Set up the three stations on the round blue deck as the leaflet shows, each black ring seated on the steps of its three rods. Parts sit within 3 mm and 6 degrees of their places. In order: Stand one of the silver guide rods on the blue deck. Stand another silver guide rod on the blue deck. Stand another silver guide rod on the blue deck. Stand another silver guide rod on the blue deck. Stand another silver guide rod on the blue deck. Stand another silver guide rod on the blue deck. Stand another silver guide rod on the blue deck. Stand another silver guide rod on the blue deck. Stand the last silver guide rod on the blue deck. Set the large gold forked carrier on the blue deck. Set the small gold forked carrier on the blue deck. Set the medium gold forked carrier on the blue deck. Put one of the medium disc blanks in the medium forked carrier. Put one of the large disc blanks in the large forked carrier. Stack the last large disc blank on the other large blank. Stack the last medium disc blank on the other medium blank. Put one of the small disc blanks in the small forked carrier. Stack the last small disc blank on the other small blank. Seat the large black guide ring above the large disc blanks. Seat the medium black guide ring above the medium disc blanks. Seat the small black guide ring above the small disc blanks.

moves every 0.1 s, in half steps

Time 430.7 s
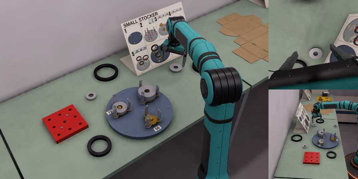C544 R545752565500600499409500542110

R509546508
R503526503
hold
R501506499
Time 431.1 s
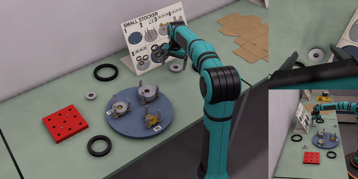C544 R547758566500600500409500542110

hold
hold
hold
hold
R506504514500506500483
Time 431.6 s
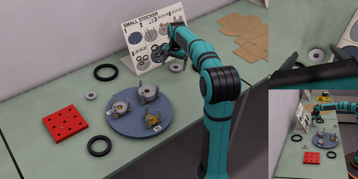C544 R547759566500600500409500542110

R513510532500514500500
R523522554500522500500
R527532563500526500500
R524544555500524500500
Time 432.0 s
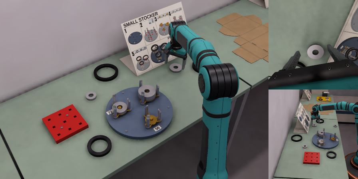C544 R549762573500600500414500550093

R519552538
R509548520
R503536508503504500500
R501524501
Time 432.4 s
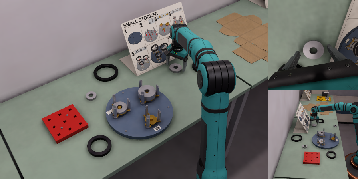C544 R551770578500600500417500556093

R500514500
hold
R500502497500500500460
R500498497500500500460
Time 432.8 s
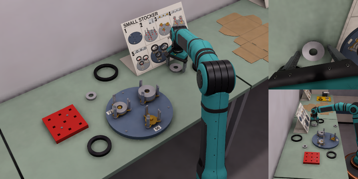C544 R552772579500600500418500557093

R500498497500500500460
R499496499500500500460
R499496499500500500490
R499496499500500500490
R501496499500500500490
hold
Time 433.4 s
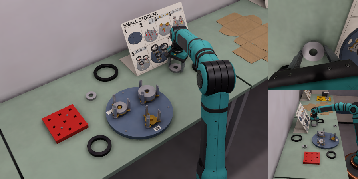C544 R552772579500600500418500557071

hold
hold
R499498499
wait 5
R497496497
hold
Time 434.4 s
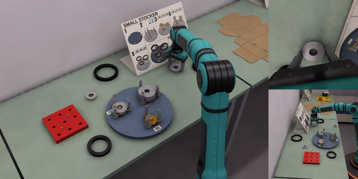C544 R551772579500600500418500557071

hold
hold
hold
R501474499
R500448497
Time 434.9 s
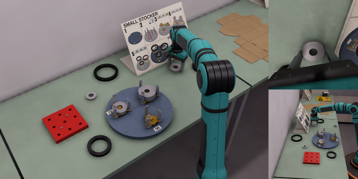C544 R551770579500600500418500557071

R496406493
R489374486
R473352470500498500500
R457346452
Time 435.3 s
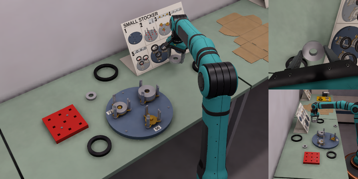C544 R549752576500600500418500557071

R437358430500496500500
R423374410500494500500
R407398395500494500500
R399418383500492500500
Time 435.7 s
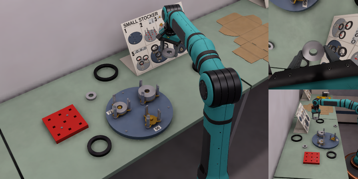C544 R537733562500600501416500554071

R390442375500492500500
R386460371499492501500
R383476368499492501500
R383486368499492501500
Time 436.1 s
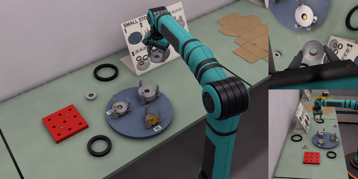C544 R519726543500600501414500551071

R383492365499492501500
R383496365499492501500
R383498365499492501500
R383498365499492501500
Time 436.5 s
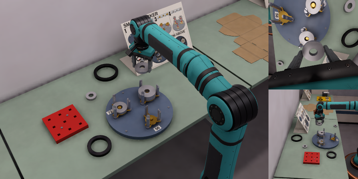C544 R500726522500600501412500547071

R383500365
R383502365499494501500
R386516371499492501500
R396532381499492501500
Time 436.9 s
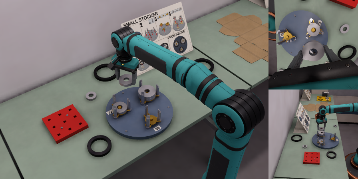C544 R482727501501600501410500543071

R424558414
R457578449
R484576479
R497562492
